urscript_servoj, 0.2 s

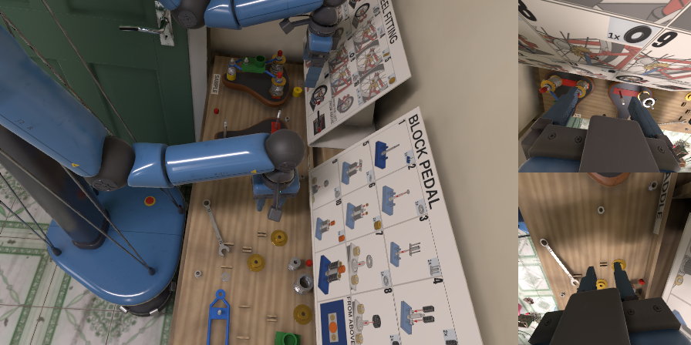R joints -6 15 89 0 -104 -92, 523 -167 117, 0 0 -100, 99 14 0, 34. L joints -3 32 81 0 -114 3, 611 185 224, 0 0 -100, 0 -100 0, 94. Torso joints 815. Base. Camera 432 -544 865, 7 52 -85, 99 3 11
servoj([-0.1094, 0.2589, 1.5599, 0.0032, -1.8174, -1.6020]) # right
rq_move(163) # right
servoj([-0.0569, 0.5669, 1.4197, 0.0005, -1.9869, 0.0571]) # left
rq_move(0) # left
set_torso([0.815])
set_base([0.000, 0.000, 0.0000])

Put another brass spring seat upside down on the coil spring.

servoj([0.0260, 0.2245, 1.5604, -0.0038, -1.7839, -1.5459]) # right
servoj([-0.0580, 0.5676, 1.4182, -0.0006, -1.9863, 0.0578]) # left
